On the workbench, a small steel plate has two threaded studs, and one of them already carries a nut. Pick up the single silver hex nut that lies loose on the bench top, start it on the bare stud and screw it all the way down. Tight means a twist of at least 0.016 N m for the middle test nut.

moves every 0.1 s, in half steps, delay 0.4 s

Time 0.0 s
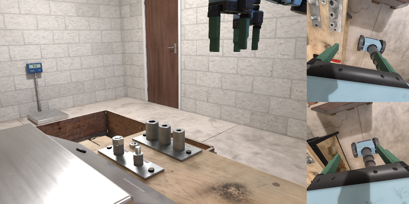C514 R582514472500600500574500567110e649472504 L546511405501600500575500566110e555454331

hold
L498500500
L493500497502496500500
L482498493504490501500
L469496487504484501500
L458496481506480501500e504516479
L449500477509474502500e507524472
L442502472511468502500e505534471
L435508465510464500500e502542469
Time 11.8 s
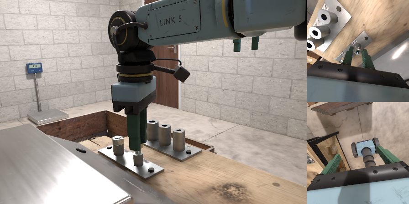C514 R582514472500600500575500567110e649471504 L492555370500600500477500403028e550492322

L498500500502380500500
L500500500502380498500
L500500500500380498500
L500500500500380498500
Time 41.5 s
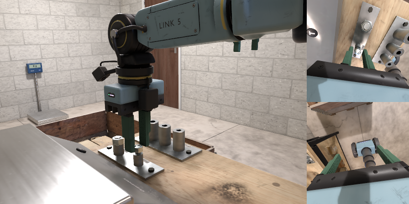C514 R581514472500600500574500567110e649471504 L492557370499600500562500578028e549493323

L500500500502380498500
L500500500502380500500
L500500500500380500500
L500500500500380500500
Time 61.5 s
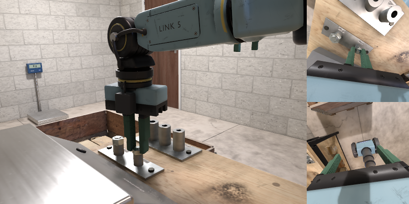C514 R582514472500600500575500567110e649471504 L492558370501600500582500443018e549494323

L498502502500560500500
L498502500500546502500
L498502500500518502490
L498500500500504500490
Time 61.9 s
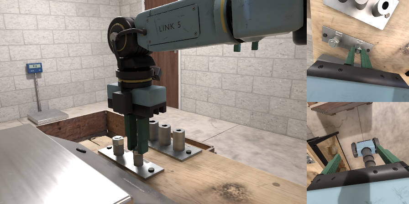C514 R582514472500600500574500567110e649471504 L492558370500600500575500433018e549493323

L498500502500502500490
hold
hold
hold
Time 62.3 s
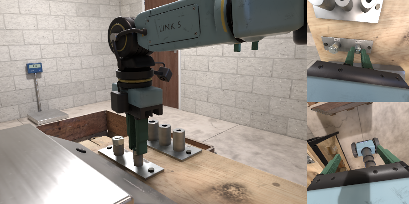C514 R582514472500600500575500567110e649471504 L492558370500600500553500415020e549494323

hold
L498500502500500500525
hold
hold
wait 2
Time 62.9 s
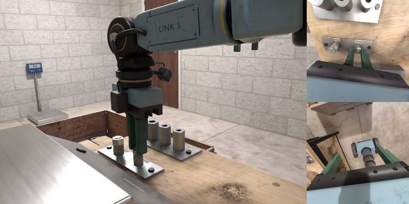C514 R582514472500600500574500567110e649471504 L492558370501600500553500415021e549494323

hold
L500494498
L500482498
L500460500
L502436500
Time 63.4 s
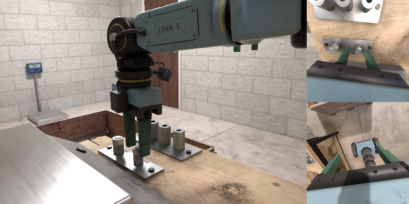C514 R582514472500600500574500567110e649471504 L492558371500600500552500415045e549494323

L502420500
L502416500
L502428500
L502452498
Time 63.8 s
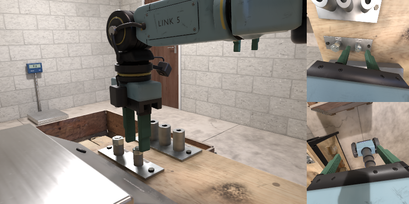C514 R581514472500600500574500567110e649471504 L492552370500600500553500415045e549492323

L500474498
L500490500
hold
hold
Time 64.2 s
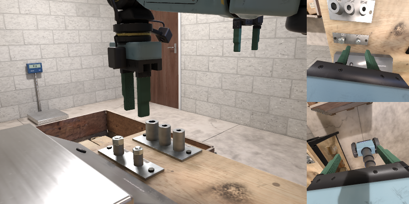C514 R582514472500600500575500567110e649471504 L492537370500600500553500415045e549492323

hold
hold
hold
hold
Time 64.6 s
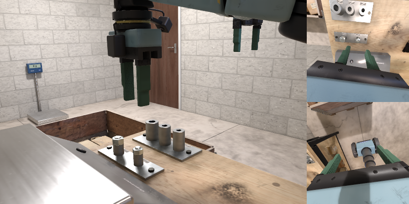C514 R581514472500600500574500567110e649471504 L492533370500600500553500415045e548494324

hold
hold
hold
hold
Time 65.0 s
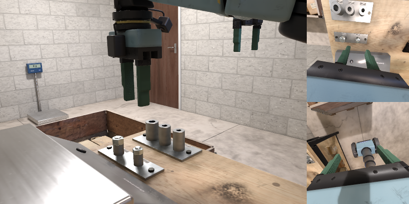C514 R581514472500600500574500567110e649471504 L492533370500600500552500415045e548494324

hold
hold
hold
hold
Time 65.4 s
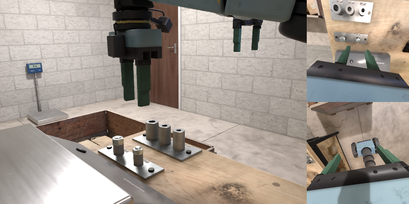C514 R582514472500600500575500567110e649471504 L492533370500600500552500415045e548494324

done
